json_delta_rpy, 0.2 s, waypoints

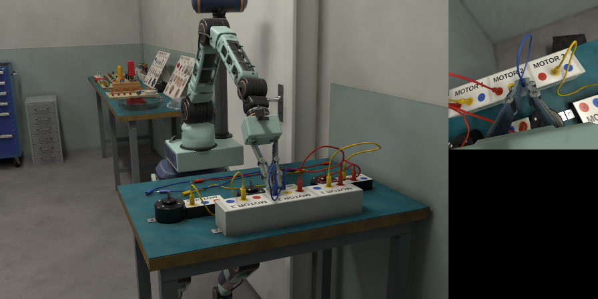R 727 11 918, 62 -4 -79, -7 -100 0, 11. Base. Camera 1827 -480 1333, -92 30 -26, 32 95 -2

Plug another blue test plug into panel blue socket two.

{"arm": {"position": {"x": -0.9, "y": 0.0, "z": 1.1}, "rotation": {"roll": 0.0, "pitch": 0.8, "yaw": 0.0}, "grip": 0.00}, "base": {"forward": 0.0, "left": -0.2, "turn_left": 0.0}}
